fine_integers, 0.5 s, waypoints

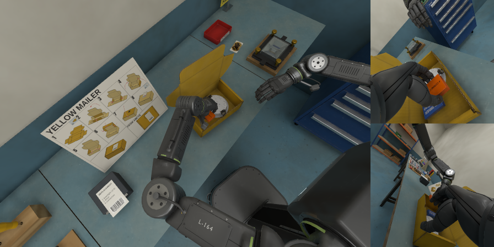R 399 -178 166, 9 43 -90, 19 88 44, 50, tips 12 8 104, 18 70 105, 3 71 105, -10 70 103, -23 73 92. L 507 28 110, -1 0 -100, -3 100 0, 35, tips 12 -14 105, 18 -62 105, 3 -61 105, -10 -61 102, -23 -57 92. Base. Camera 298 289 800, 32 -21 -93, -60 -80 -3
39931,-17759,16584,3179,30037,6954,4960,1226,839,10435,1799,7037,10543,343,7081,10523,-1010,7044,10256,-2269,7292,9198,50730,2796,10968,489,-31339,6,3469,1245,-1413,10455,1822,-6153,10525,330,-6133,10513,-1030,-6107,10245,-2317,-5679,9188,0,0,0

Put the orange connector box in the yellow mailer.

39894,-17724,16607,3176,30040,6939,4918,1234,842,10437,1803,7040,10541,346,7085,10519,-1007,7060,10257,-2270,7288,9199,50204,2533,8067,137,-31386,18,1994,1295,-2987,10160,1786,-5222,10342,342,-5612,10385,-1085,-5872,10156,-2316,-5647,9176,-14,14,0
